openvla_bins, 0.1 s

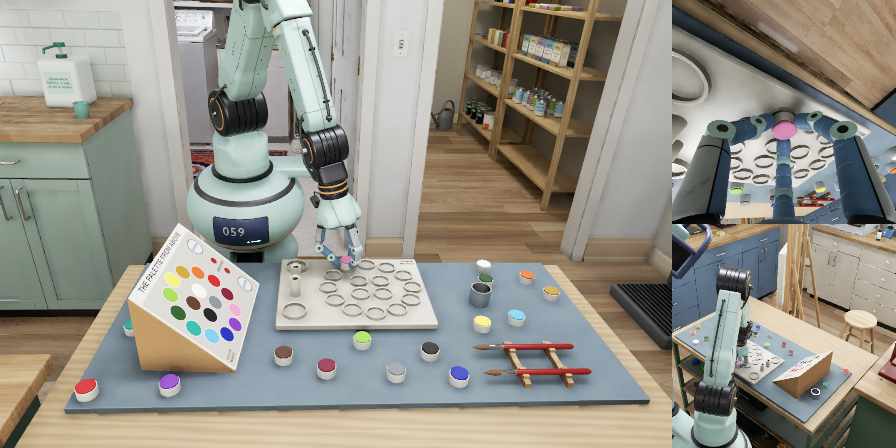R 23 75 1042, 18 90 39, 98 -18 -2, 26, tips 0 -21 146, 18 11 146, -18 10 146. Base. Camera 591, 3 -89 -45

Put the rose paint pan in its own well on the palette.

128 129 128 128 128 128 20 128 126 129 131 129 129 125 130 129 128 128 128
